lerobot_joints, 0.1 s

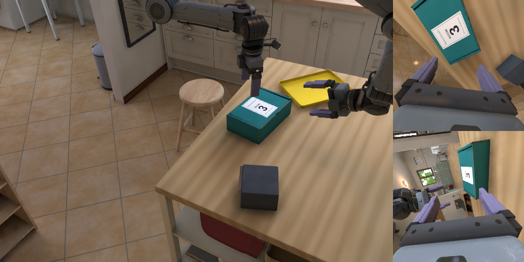R joints 57 31 -131 65 2 60 -59, 316 -117 191, -42 84 -34, 16 -31 -94, 94. L joints -17 11 -41 111 -54 -95 -96, 165 28 211, -1 3 -100, -20 -98 -3, 94. Torso joints 787. Base. Camera -375 -892 904, 26 72 -64, 92 -39 -7
{"right_j1.pos": 56.5, "right_j2.pos": 31.3, "right_j3.pos": -130.6, "right_j4.pos": 64.7, "right_j5.pos": 2.1, "right_j6.pos": 60.2, "right_j7.pos": -59.4, "right_grip.pos": 100, "left_j1.pos": -16.9, "left_j2.pos": 10.7, "left_j3.pos": -40.8, "left_j4.pos": 110.9, "left_j5.pos": -54.1, "left_j6.pos": -95.0, "left_j7.pos": -95.6, "left_grip.pos": 100, "t1.pos": 786.8, "forward.pos": 0.0, "left.pos": 0.0, "turn_left.pos": 0.0}

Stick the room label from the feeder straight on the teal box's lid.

{"done": true}
